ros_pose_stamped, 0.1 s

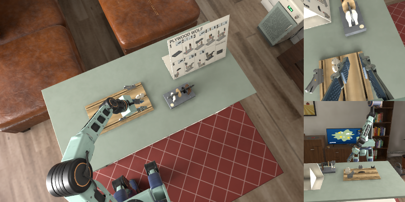R 522 -254 149, 2 -54 -84, -100 -3 0, 30. Base. Camera 270 -198 1153, 24 -11 -96, -43 -90 0
pose: {position: {x: 0.5225, y: -0.2537, z: 0.1493}, orientation: {x: 0.690, y: -0.666, z: 0.204, w: 0.197}}
gripper: {position: 0.0300}
base: {forward: 0.0000, left: 0.0000, turn_left: 0.000}

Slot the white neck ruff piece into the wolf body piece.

pose: {position: {x: 0.5308, y: -0.2477, z: 0.1423}, orientation: {x: 0.682, y: -0.674, z: 0.205, w: 0.198}}
base: {forward: 0.0000, left: -0.0001, turn_left: 0.000}
